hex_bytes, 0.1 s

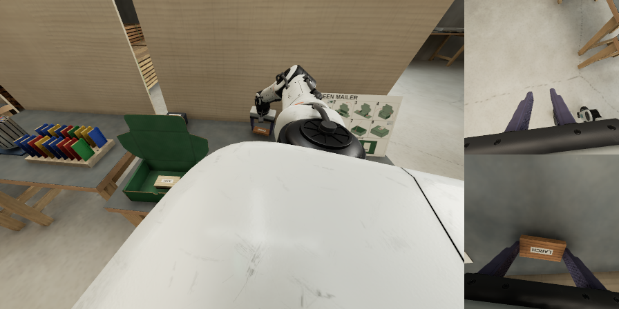R 181 553 783, 13 94 32, -93 0 38, 99. L -391 225 -290, -27 96 9, 28 -1 96, 40. Base. Head -70 44. Camera 1360, 0 70 72, 100 0 0

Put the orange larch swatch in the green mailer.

80D81A75F7FF8157DD580800800800800800800B0C800800800800800
